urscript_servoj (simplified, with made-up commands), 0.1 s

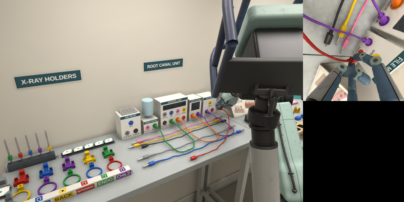R joints 38 18 74 37 52 -53, 603 -312 70, 58 0 -81, 81 1 58, 19, tips 0 28 101, 12 1 144, -13 1 145. Torso joints 20. Base. Camera -197 583 553, 83 -44 -36, -47 -88 -2
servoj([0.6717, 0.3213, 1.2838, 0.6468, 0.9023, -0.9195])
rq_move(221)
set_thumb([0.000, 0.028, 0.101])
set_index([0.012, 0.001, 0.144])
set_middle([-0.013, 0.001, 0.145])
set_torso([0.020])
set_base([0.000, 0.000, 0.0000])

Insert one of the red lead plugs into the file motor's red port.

servoj([0.6669, 0.3222, 1.3124, 0.6853, 0.8628, -0.9538])
rq_move(247)
set_index([-0.008, -0.002, 0.133])
set_middle([0.007, -0.002, 0.134])
